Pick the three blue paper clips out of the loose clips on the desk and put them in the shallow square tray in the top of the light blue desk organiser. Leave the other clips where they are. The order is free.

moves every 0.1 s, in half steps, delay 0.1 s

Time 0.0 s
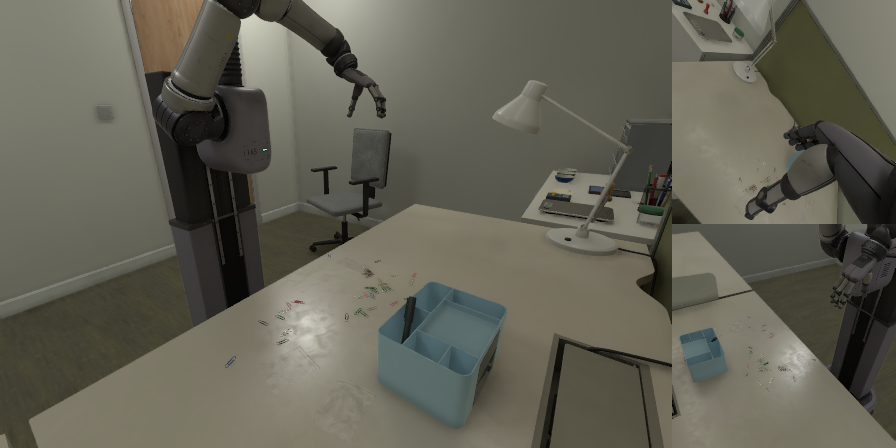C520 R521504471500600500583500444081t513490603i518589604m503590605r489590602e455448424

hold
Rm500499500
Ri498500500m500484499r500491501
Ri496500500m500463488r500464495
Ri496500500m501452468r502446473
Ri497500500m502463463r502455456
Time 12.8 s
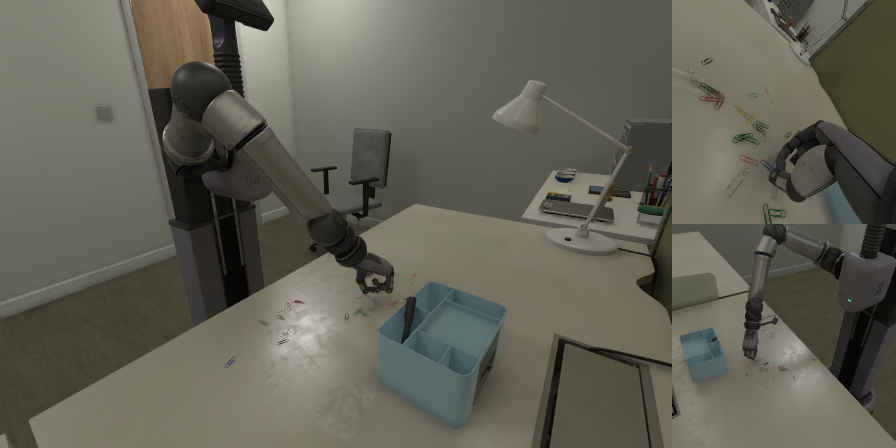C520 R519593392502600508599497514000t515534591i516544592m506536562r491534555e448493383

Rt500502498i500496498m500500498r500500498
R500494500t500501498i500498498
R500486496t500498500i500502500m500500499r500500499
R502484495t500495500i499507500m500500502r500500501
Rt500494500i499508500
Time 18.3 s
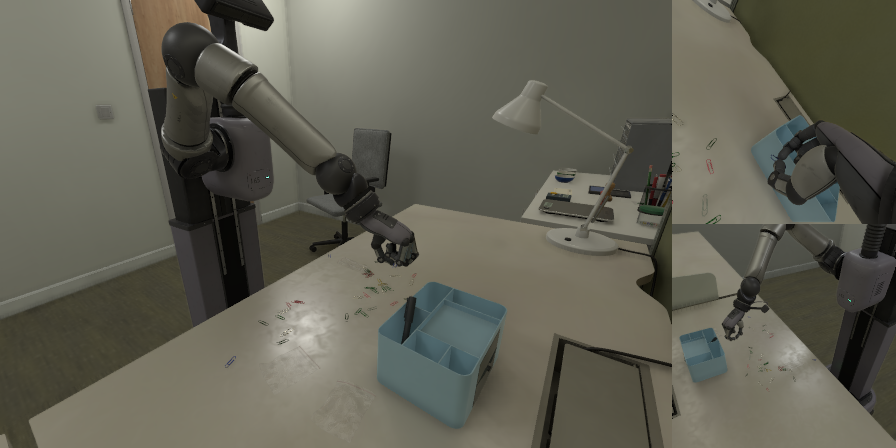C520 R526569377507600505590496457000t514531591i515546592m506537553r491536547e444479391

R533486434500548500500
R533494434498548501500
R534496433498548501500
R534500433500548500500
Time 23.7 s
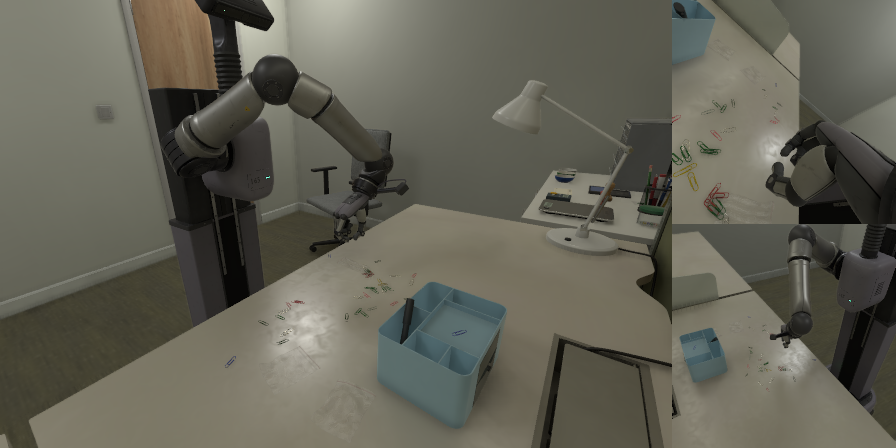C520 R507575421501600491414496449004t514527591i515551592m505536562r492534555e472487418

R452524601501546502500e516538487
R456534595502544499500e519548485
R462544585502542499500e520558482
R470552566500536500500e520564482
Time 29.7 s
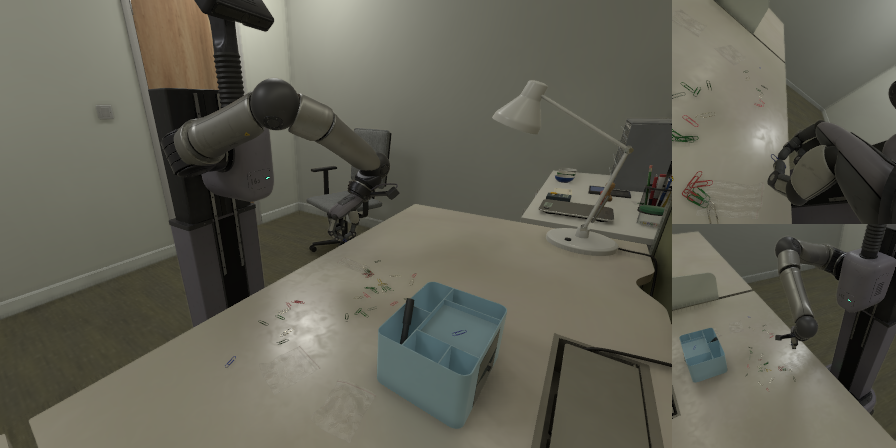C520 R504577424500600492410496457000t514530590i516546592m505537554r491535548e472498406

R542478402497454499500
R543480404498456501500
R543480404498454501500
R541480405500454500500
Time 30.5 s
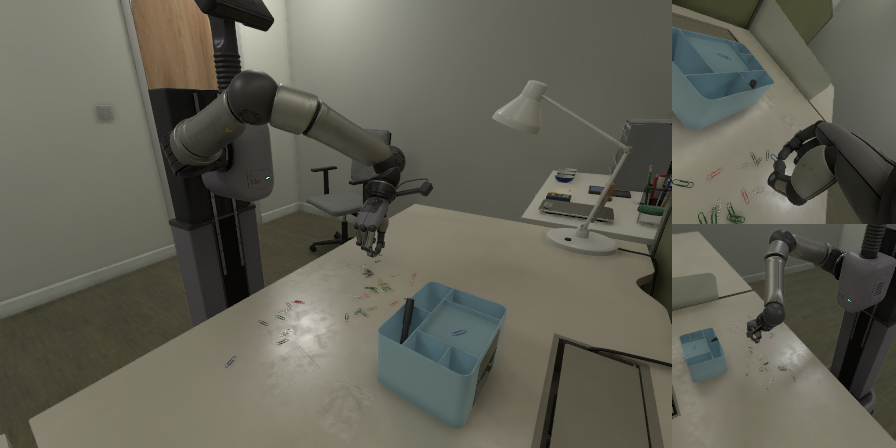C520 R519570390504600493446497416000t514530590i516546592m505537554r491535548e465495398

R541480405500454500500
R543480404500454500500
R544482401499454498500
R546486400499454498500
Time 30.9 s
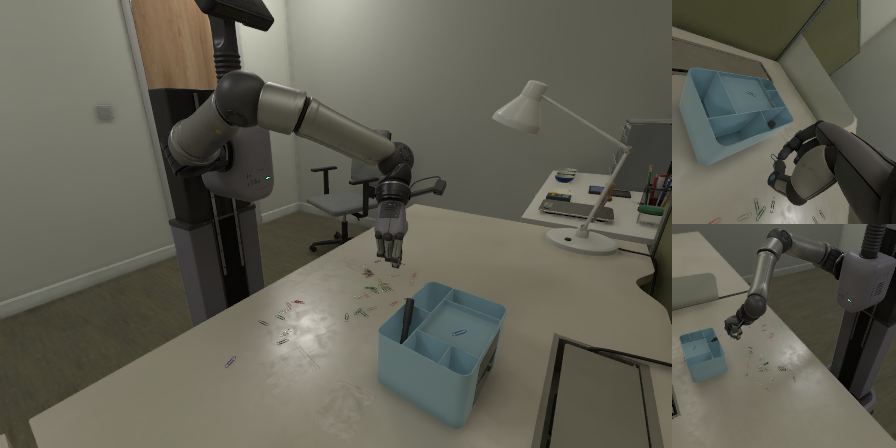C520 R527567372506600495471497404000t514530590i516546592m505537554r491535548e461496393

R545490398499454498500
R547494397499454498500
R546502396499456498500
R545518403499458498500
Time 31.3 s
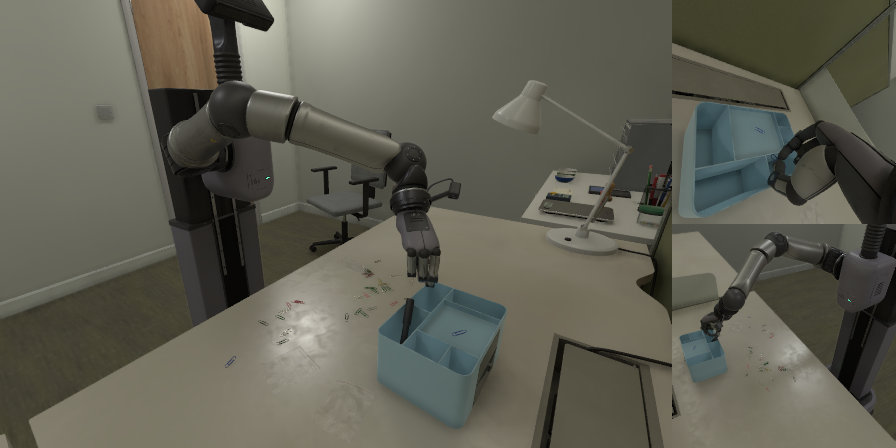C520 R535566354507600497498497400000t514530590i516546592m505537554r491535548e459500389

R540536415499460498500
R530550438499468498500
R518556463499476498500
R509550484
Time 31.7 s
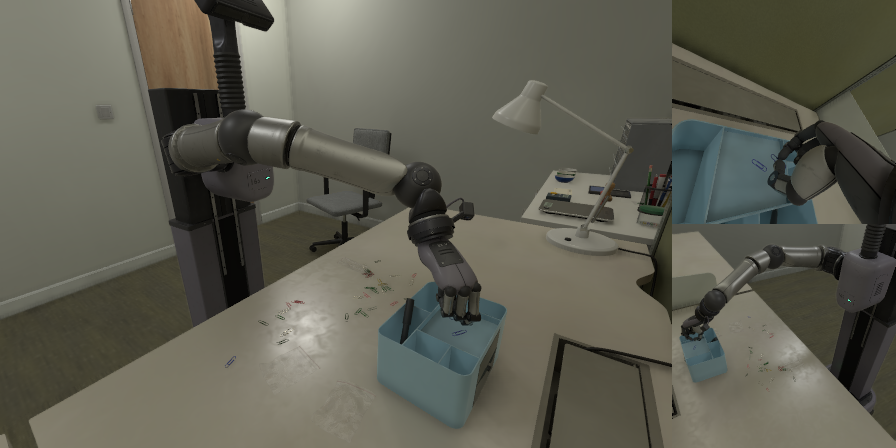C520 R541572340508600499520497402000t514530590i516546592m505537554r491535548e462511387

R504538495
R503522501
hold
hold
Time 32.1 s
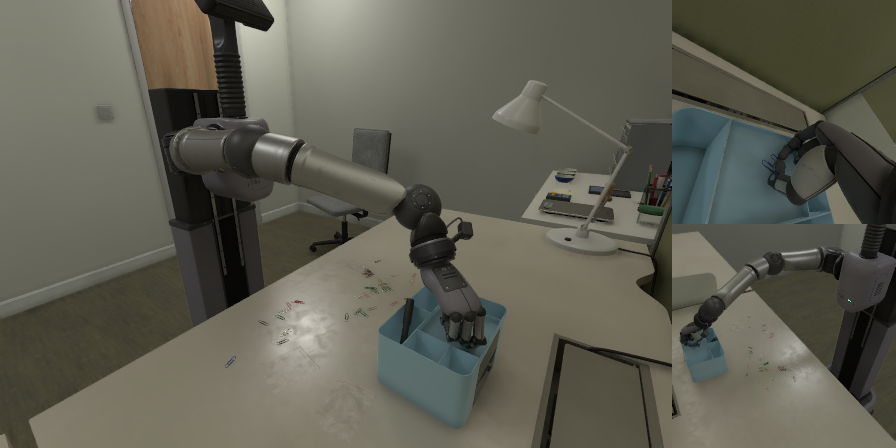C520 R542578338509600499524497403000t514531590i516546592m505537554r491535548e463517388

hold
Rt500502499i500498499
R499500503t500500501i500499500
Rt500498500i500502500
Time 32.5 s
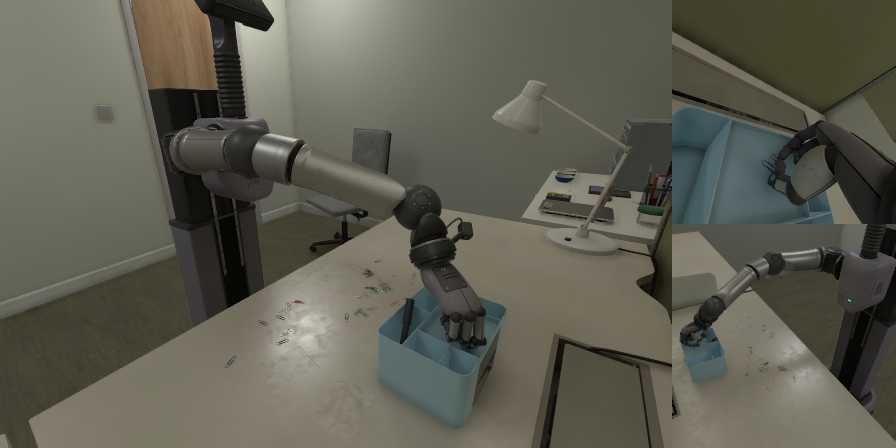C520 R542579338509600499524497403000t514531590i516546592m505537554r491535548e464517388

Rt500497500i500503500
Rt500495500i500504500
R499498503
Rt500496501i499503500
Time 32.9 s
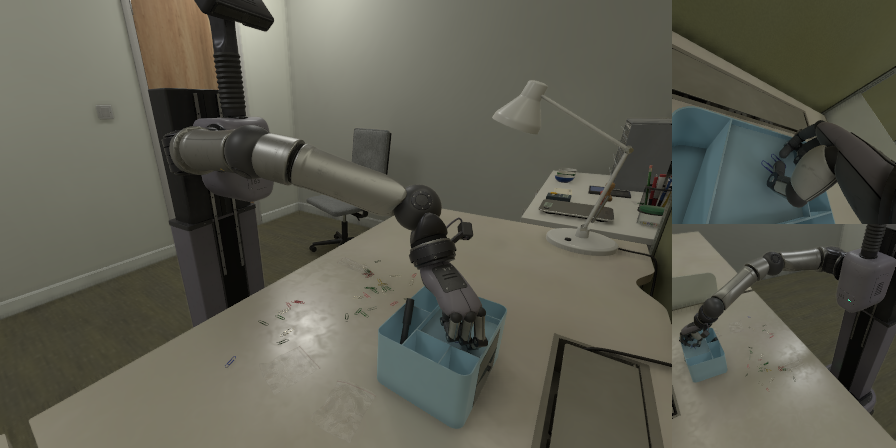C520 R542579338509600499524497403003t514528589i516549592m505537554r491535548e464517388

hold
Rt500498501i500501500
R499494503500498500500
R493472504i500499500
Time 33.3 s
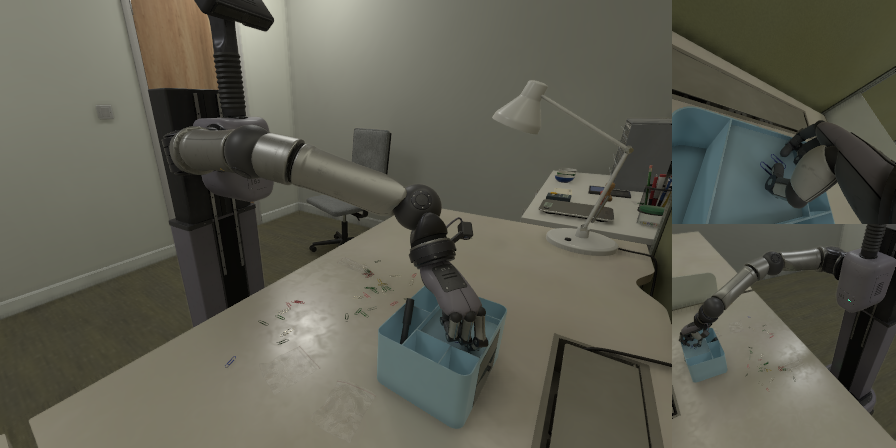C520 R542578338509600499524497403006t514526590i515551592m505537554r491535548e464517388

R484446504500494500500
R457430505498490501500t500502500i499501500m500499503r500499503
R430432509498484501500i500501500m500500505r500499504
R400452513500480500500m500500505r500499505
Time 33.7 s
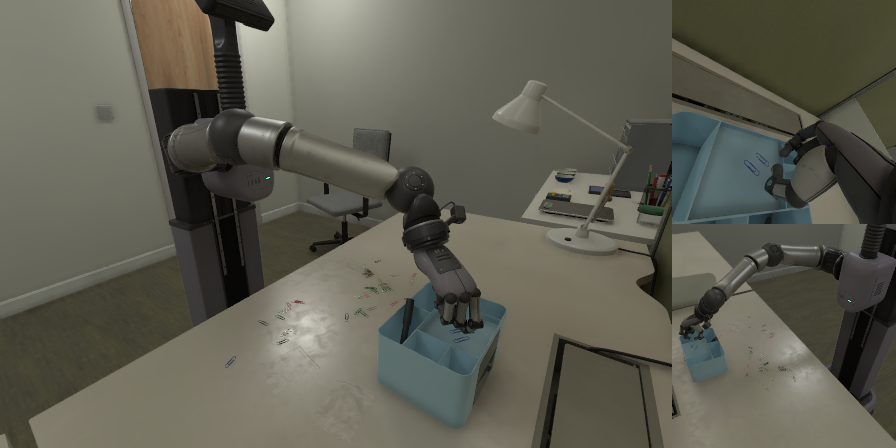C520 R538570339508600499528496404006t514525591i515551592m505537555r492535549e459510385

R382472517502476499500m500500505r500499505
R372490520503472501500m500500502
R368498521501472502500m500500502
R368508521501470502500m500500502r500500501
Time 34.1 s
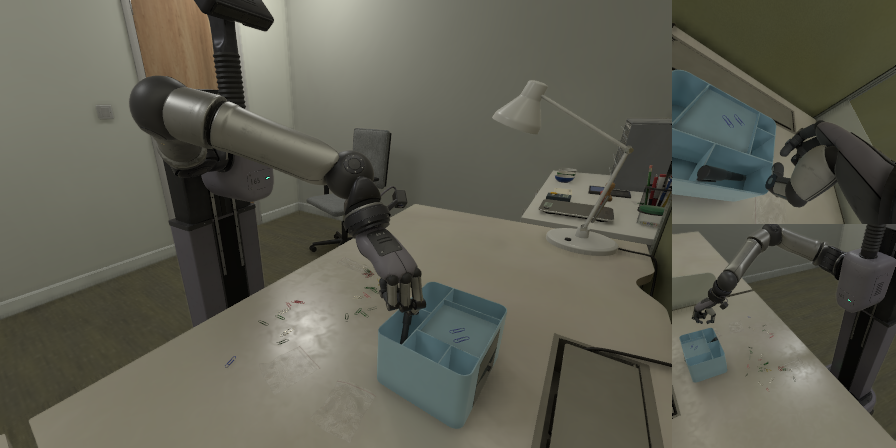C520 R518565341509600500542496409005t514527590i515552592m505537560r492534554e436499375

R368514521500470500500
R370524521500470500500
R372530520501472502500m500500501
R375536520501472502500
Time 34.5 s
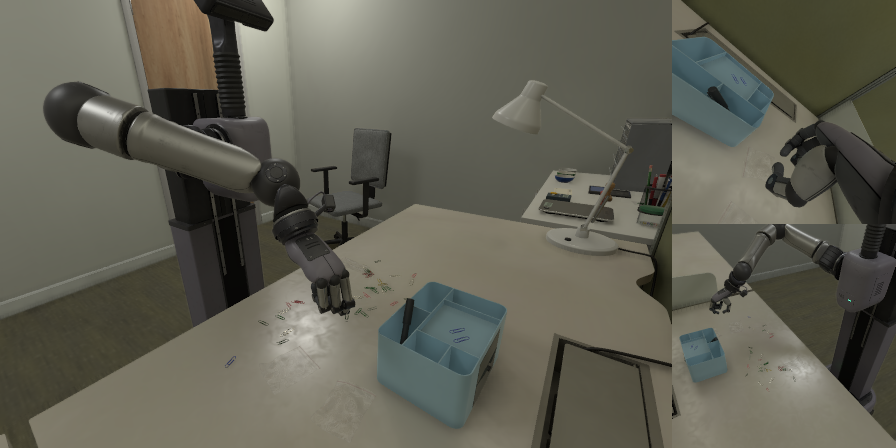C520 R495568344509600501557496418005t514527590i515552592m505536562r492534555e409500371

R377538521503472501500
R383542523502470499500e352676551
R387544523502472499500e377690576
R390552516501474502500
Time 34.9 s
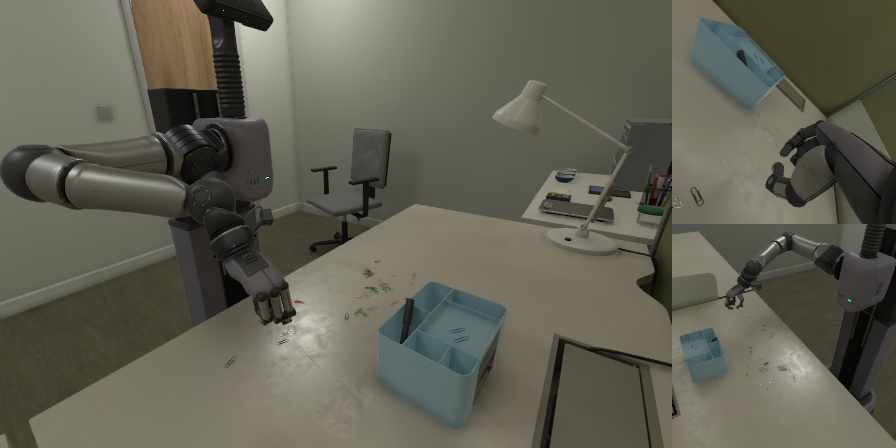C520 R476574347509600503569496428005t514527590i515552592m505536562r492534555e382522375

R400558513499478503500
R422562511499480503500
R440560507498484501500
R462550505500488500500
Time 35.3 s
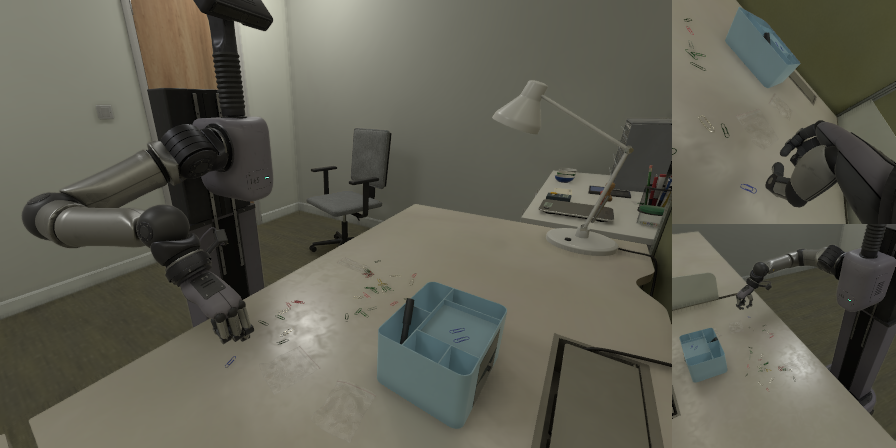C520 R459583350508600504579496438005t514527590i515552592m505536562r492534555e367545390

R477538503500492500500
R490522503
R496510502
hold
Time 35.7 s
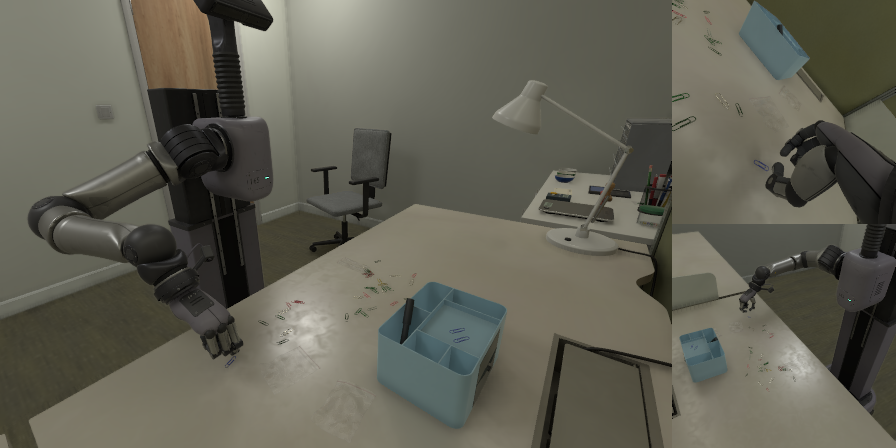C520 R453591350508600505582496443005t514527590i515552592m505536562r492534555e364548395

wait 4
R503498501
R505498502
hold
hold
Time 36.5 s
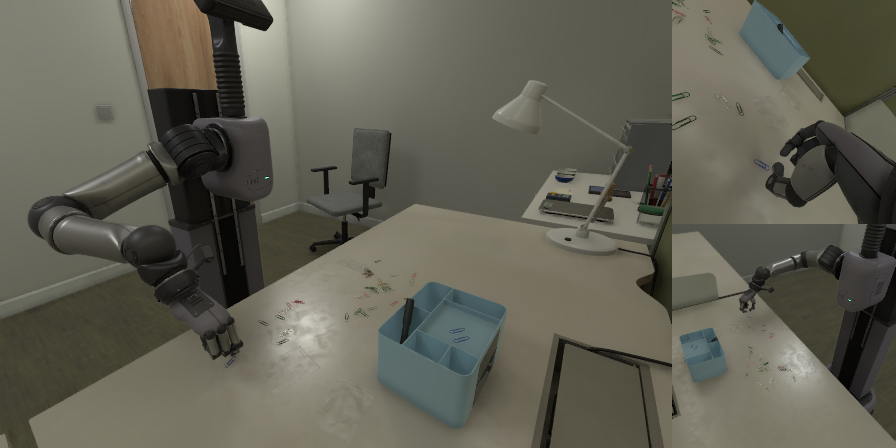C520 R453591350508600505582496443005t514527590i515552592m505536562r492534555e364548395

hold
R505514504
R508528507
R508538507
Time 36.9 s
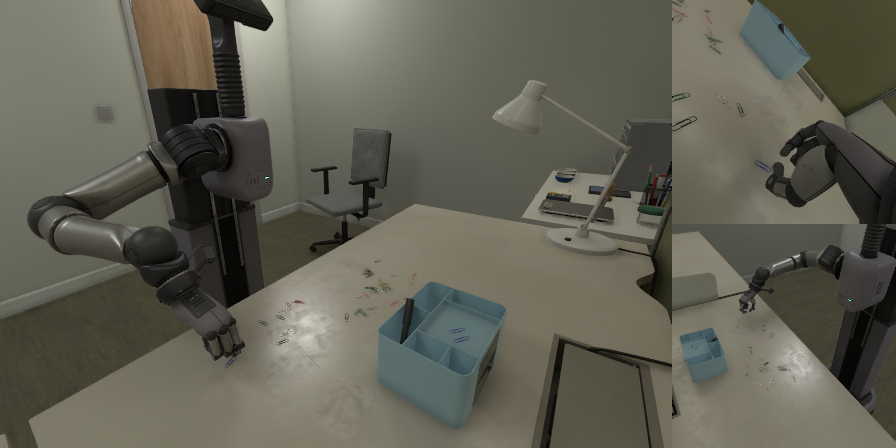C520 R454593351508600505582496443005t514527590i515552592m505536562r492534555e364548395

R505536504e501486490
R502530504e500478488
R501522502e500478488
R501514502e501486493
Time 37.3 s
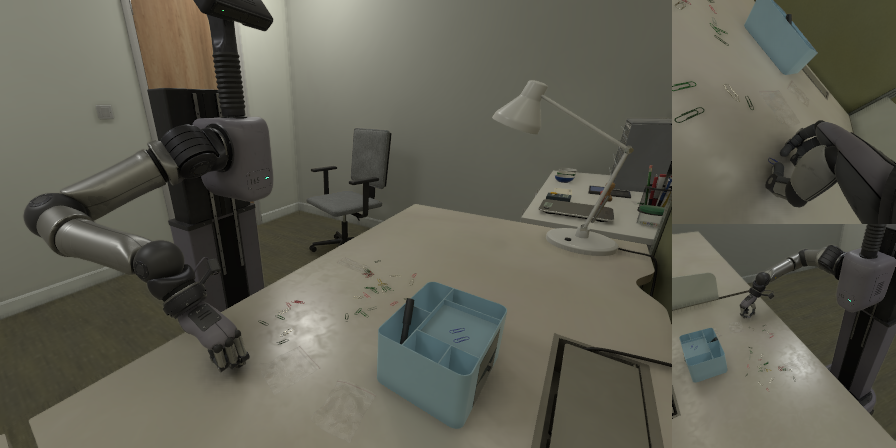C520 R454598351508600505582496443005t514527590i515552592m505536562r492534555e365546393

hold
R501506502
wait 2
Rt500503501i500496500
Rt500504501i500495500
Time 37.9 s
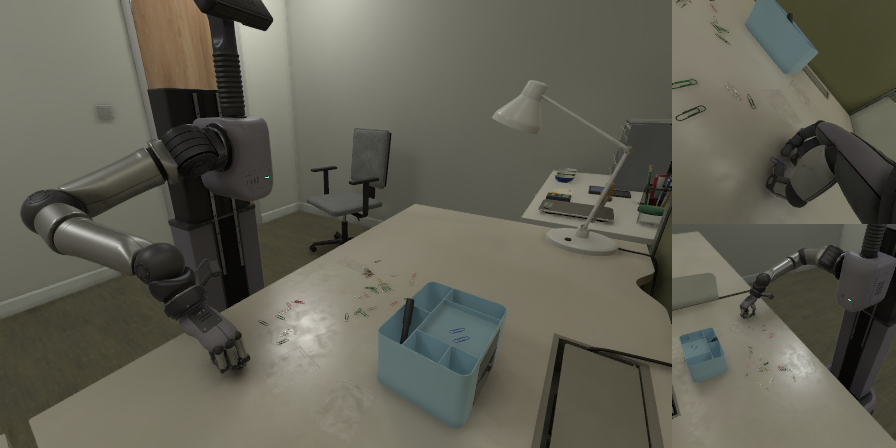C520 R454599351508600504582496443004t514527590i515551592m505536562r492534555e365544393

hold
Ri500495501
Rt500502501i500496500
Rt500498500i500499500
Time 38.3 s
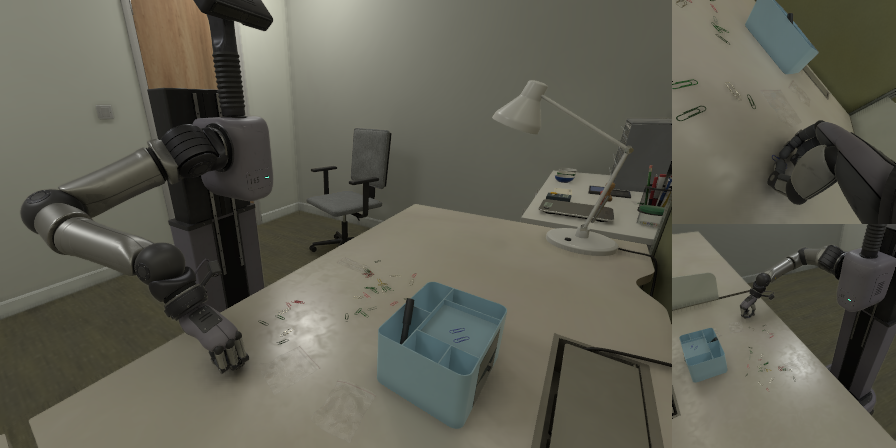C520 R454599351508600504582496443000t514531590i515547592m505536562r492534555e365544392

Rt501501498i501498498m500500499r500500499
Rt501503498i501497498m500500497r500500497
hold
R499498503m500500497
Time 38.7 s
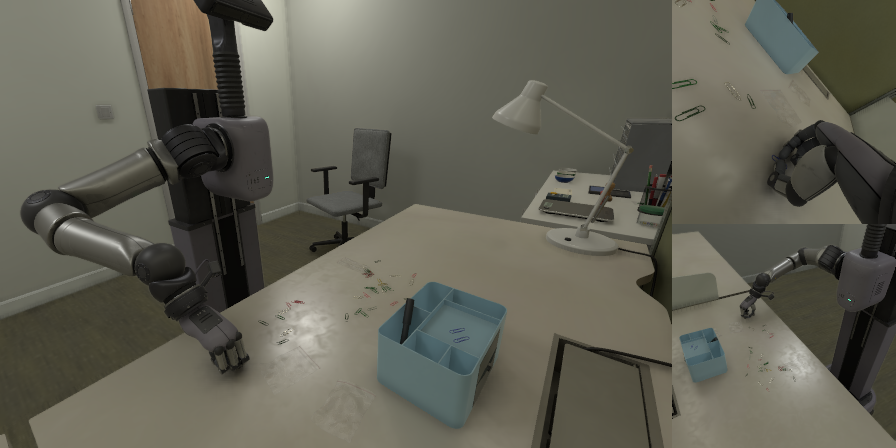C520 R455599351508600504582496443000t514530589i516546591m505536561r492534554e365544392

R501492502m500500497r500500498
R501484502
R501478502t500504499i500496498m500500497r500500498
R501474502
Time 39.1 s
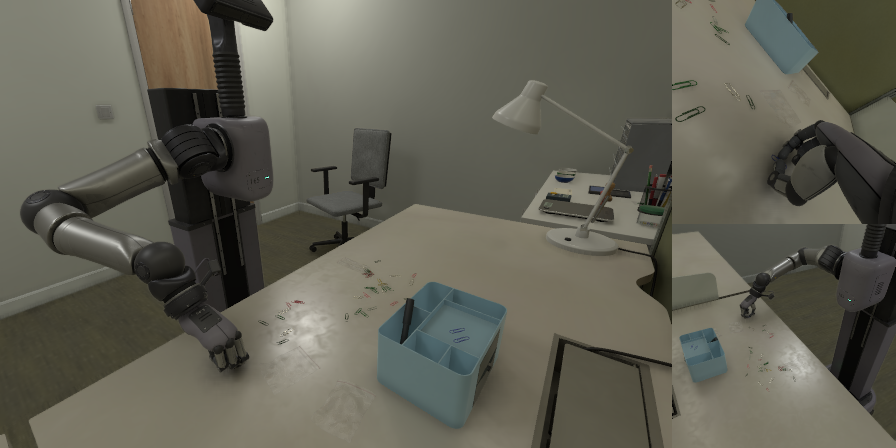C520 R454598351508600505582496443000t515530590i516546591m505537558r492534551e365544393

R501472502m500500497r500500498
R503474501
R501480502
Rt501505498m500501499r500501499
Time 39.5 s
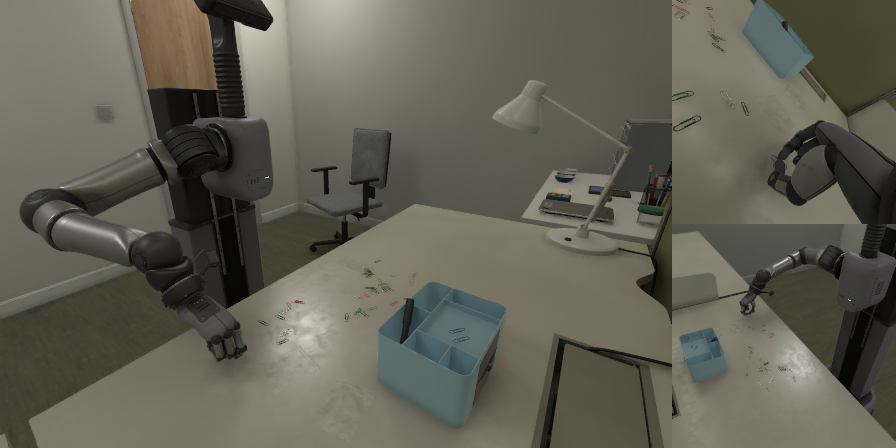C520 R454594351508600505582496443000t514530590i516546591m505537555r492534550e364543393

hold
hold
hold
R518470499500506500500i501495498r500501499
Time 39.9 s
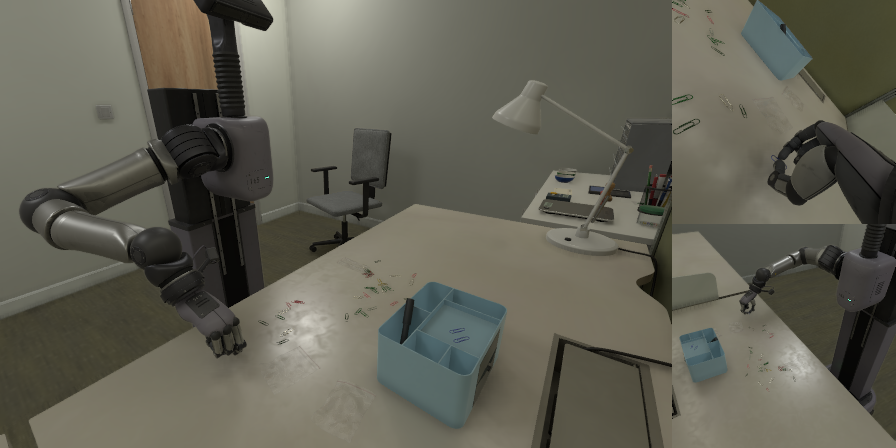C520 R454592351508600505582496443000t514531591i516546592m505537554r492535548e364543393

R538442498500514500500
R566420496498520501500
R588420495498522501500
R606432495500524500500
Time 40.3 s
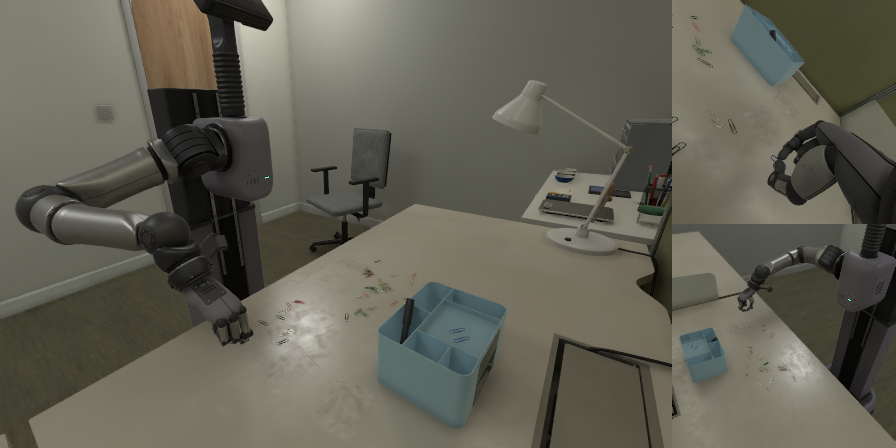C520 R460585351508600504578496438000t514530591i516546592m505537554r492536548e367540388

R617444493500526500500
R623452492500528500500
R628458492500528500500
R629460494500528500500
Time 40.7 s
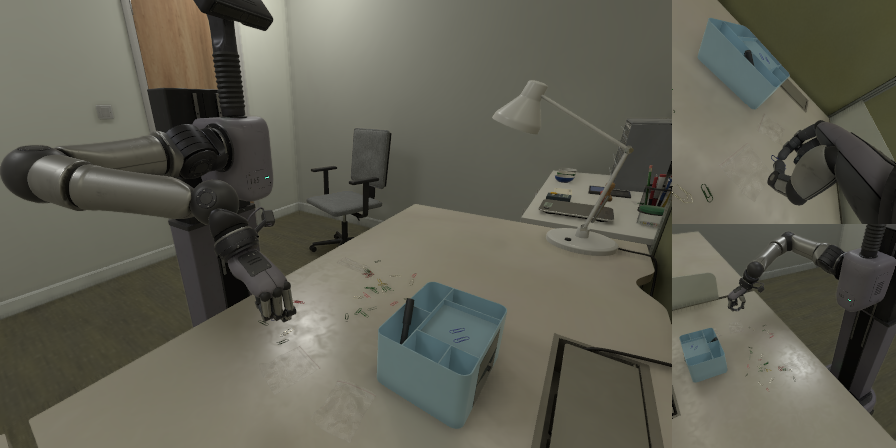C520 R476575349508600503570497428000t514530591i516546592m505537554r492536547e385518374

R631462495499528498500
R632464496499528498500
R633472498499528498500
R633480498500528500500
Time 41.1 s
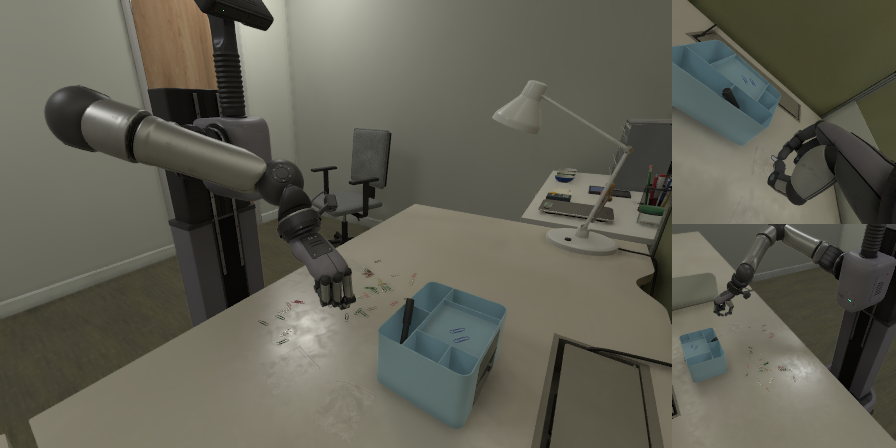C520 R501568347508600502555497416000t514530591i516546592m505537554r492536547e413500371

R635488497500528500500
R634496495497526499500
R632502496497526499500
R621518496497524499500
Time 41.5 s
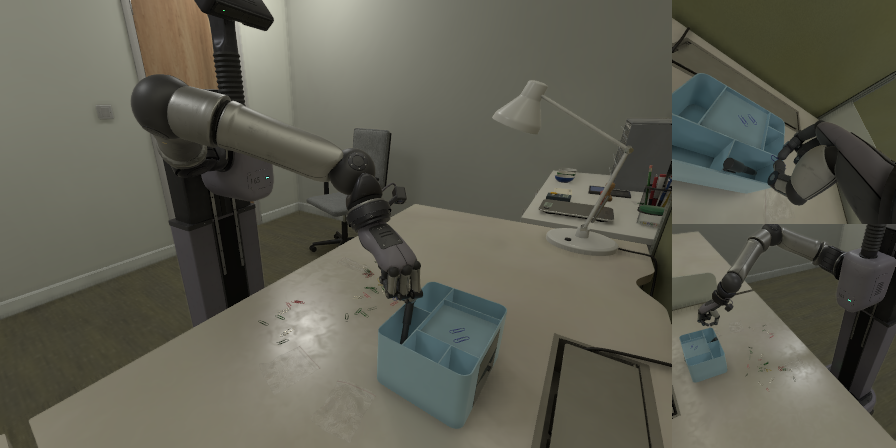C520 R525566346508600501539497408000t514530591i516546592m505537554r492536547e440499377

R606534497499522498500
R575550500499516498500
R546556500499512498500
R521550500
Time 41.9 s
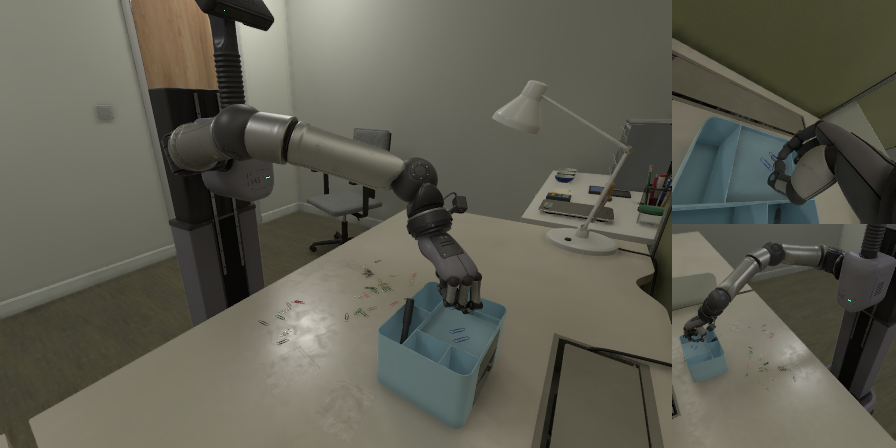C520 R543570345508600499528497404000t514530591i516546592m505537554r492536547e462510388

R508538498
R502522499
hold
hold
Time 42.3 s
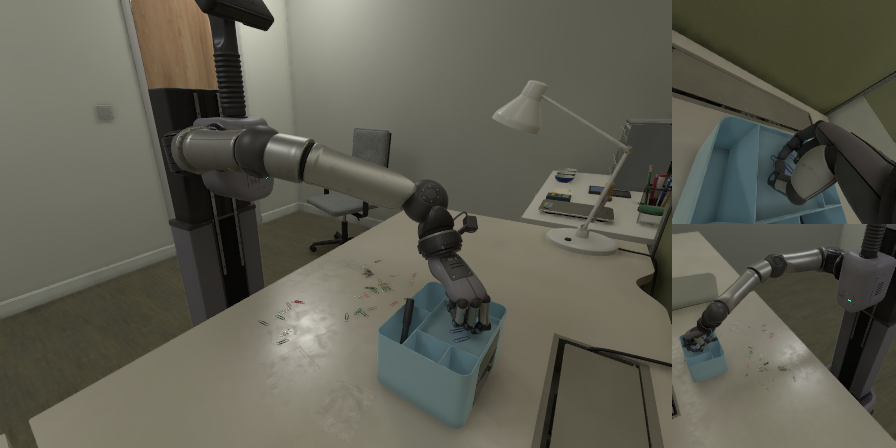C520 R547579345508600499524497403000t514531590i516545592m505537554r492536547e467518391

hold
R498500501t500503499i500497499
Rt500501500i500499500
Rt500499500i500501500
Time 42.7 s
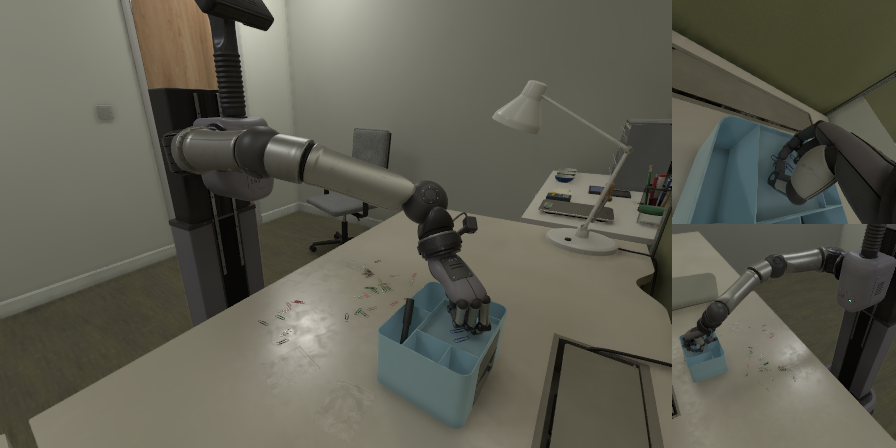C520 R547579345509600499524497403000t514531590i516545592m505537554r492536547e467518391

R498500501t500498500i500502500
Rt500496500i500504500
Rt500495500i500504500
Ri499504500
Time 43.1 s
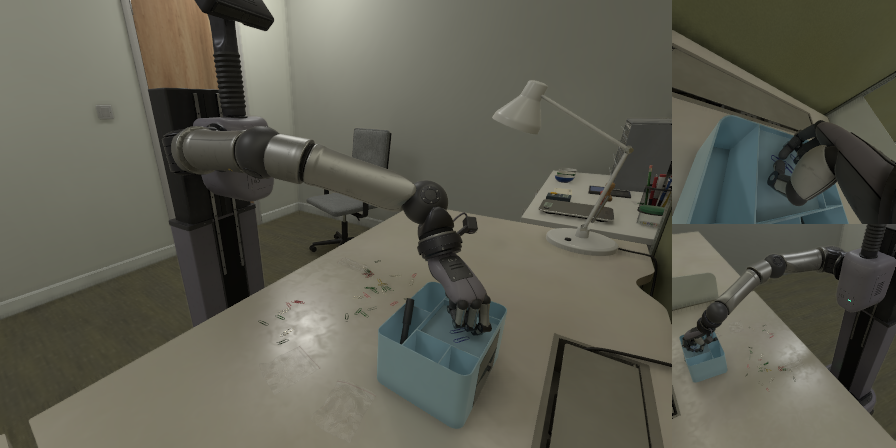C520 R547579345508600499524497403000t514530590i516547592m505537554r492536547e467518391

R499494503t500496500
R499470503t500497501i499502501
R496440505t500494501i499507500m500500502r500499502
R483408514t499488501i499514500m500499505r500499504
